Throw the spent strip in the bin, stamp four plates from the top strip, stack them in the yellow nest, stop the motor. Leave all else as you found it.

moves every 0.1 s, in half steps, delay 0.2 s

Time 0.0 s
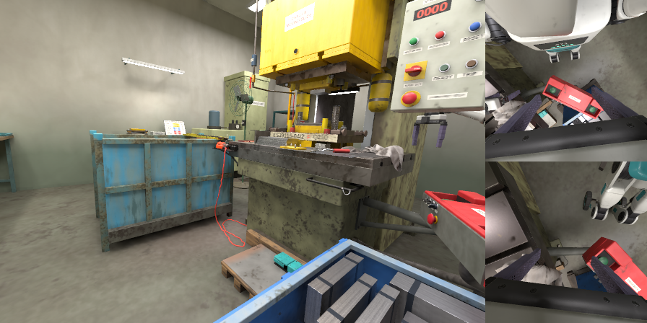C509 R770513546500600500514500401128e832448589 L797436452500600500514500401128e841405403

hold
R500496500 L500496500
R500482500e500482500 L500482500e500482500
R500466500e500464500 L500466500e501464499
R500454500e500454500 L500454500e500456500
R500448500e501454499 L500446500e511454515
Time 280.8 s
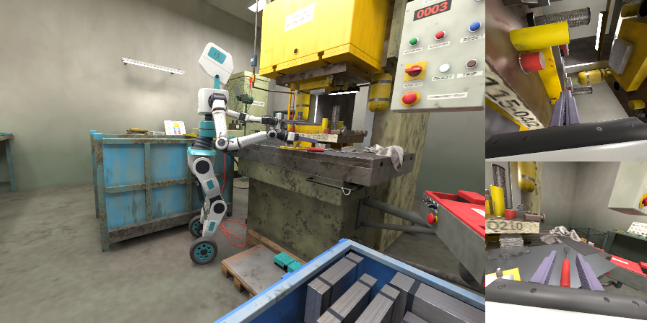C509 R611514556599514505505500400050e473525563 L613482667599500512500400500002e502475720

hold
hold
R511520498
R524538497500502500500
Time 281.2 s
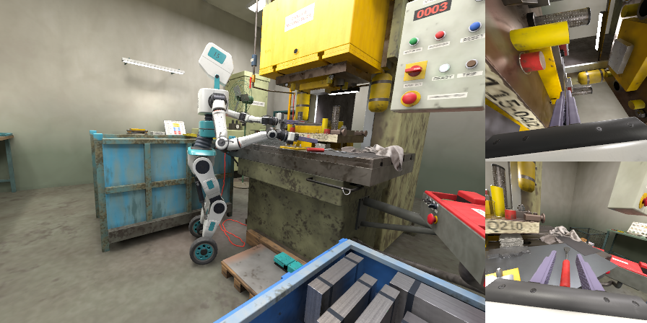C509 R611514556599514505505500400050e473525563 L613482667599500512500400500002e502475720

R529546496
R527542497500502500494
R523536498
R520526501
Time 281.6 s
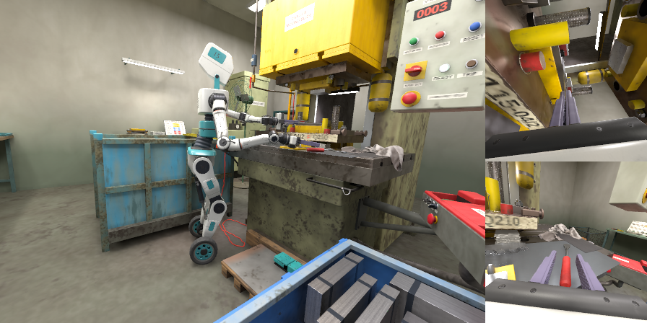C509 R615520555599514504504500400050e475525562 L613482667599500512500400500002e502475720

R511514501
hold
hold
R500500500500500500460
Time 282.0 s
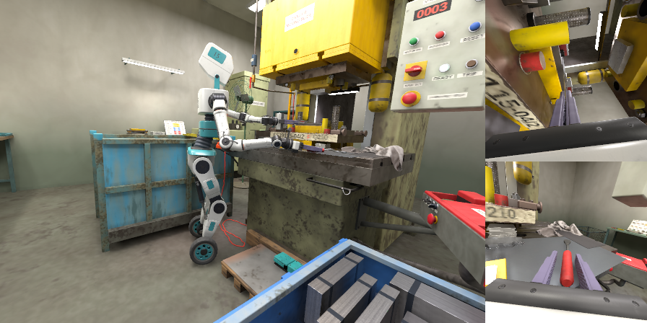C509 R619526555599514503503500400044e478524562 L613482667599500512500400500002e502475720

R500500500500500500460
R500500500500498500476
hold
hold
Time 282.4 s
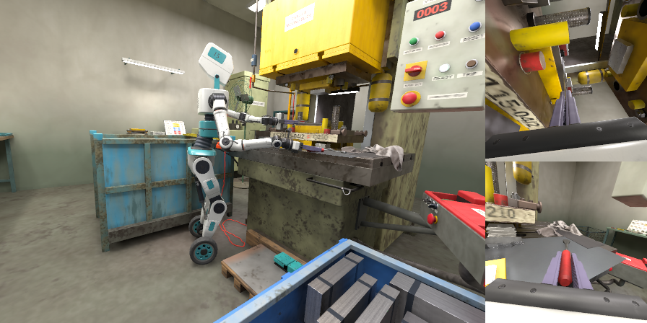C509 R619526555599514503503500400024e478524562 L613482667599500512500400500002e502475720

hold
hold
hold
hold
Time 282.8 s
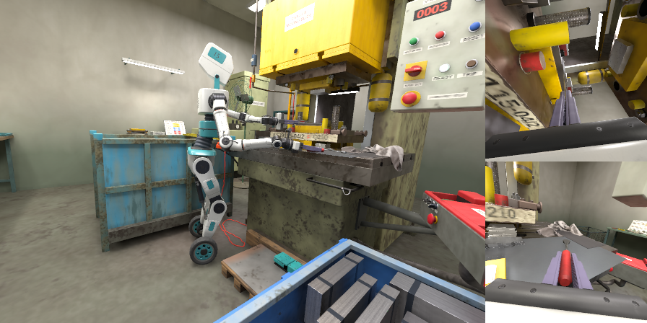C509 R619526555599513504504500400023e478523561 L613482667599500512500400500002e502475720

hold
hold
hold
hold
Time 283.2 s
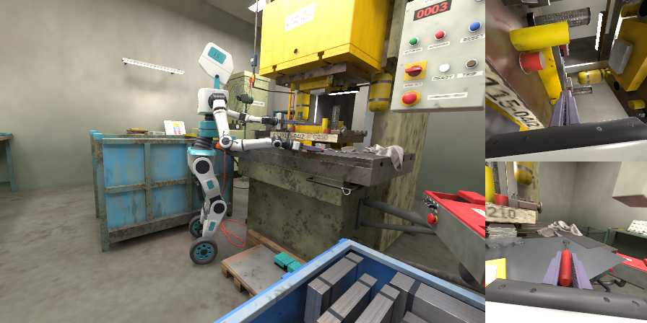C509 R619526555599513504504500400023e478523561 L613482667599500512500400500002e502475720

R503488503499500511500
R505474503499500520500
R504458504499498523500
R501446504500496518500
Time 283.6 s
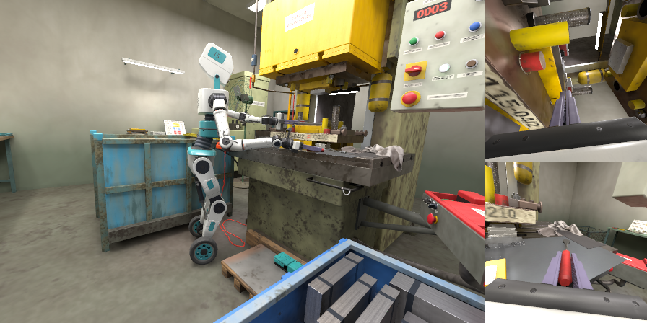C509 R619525555599516504504500400023e479524563 L613482667599500512500400500002e502475720

R490422507500494506500
R481402515499490493500
R478406538500486492500
R484410560502484490500
